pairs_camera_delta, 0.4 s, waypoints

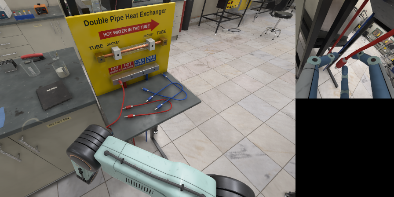R -193 226 821, 37 -52 77, 93 17 -33, 38, tips 0 -27 147, 24 13 147, -24 14 147. Base. Head -31 46. Camera 1462, 0 -69 -72

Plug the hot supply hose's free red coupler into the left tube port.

position x=+0 y=+1 z=-2 grip=+1 thumb thumb_x=+0 thumb_y=+0 thumb_z=+0 index index_x=+0 index_y=+0 index_z=+0 middle middle_x=+0 middle_y=+0 middle_z=+0 | base forward=+0 left=+0 turn_left=+0.0
